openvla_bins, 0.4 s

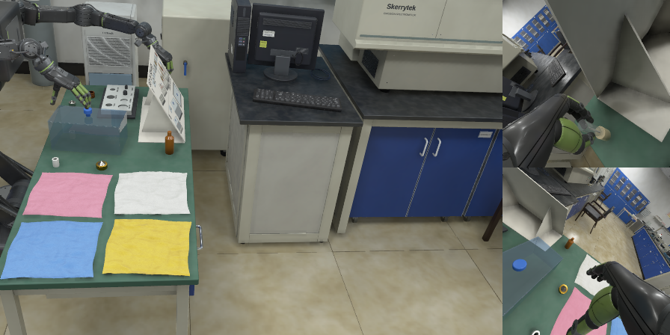R -631 -226 1800, -9 83 55, 99 2 14, 96, tips 15 -12 123, 21 106 124, 4 106 125, -13 107 122, -28 104 102. L -426 -450 2493, -9 83 54, -97 -21 15, 12, tips 14 -32 124, 24 -60 126, 6 -58 125, -9 -40 59, -21 -39 54. Base. Camera 1918, 9 -83 -55

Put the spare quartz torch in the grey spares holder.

128 128 128 128 128 128 255 128 128 128 128 128 128 128 128 128 128 128 128 128 128 128 128 117 122 128 128 128 0 129 127 127 128 129 128 128 128 128 127 127 126 128 127 126 128 128 128
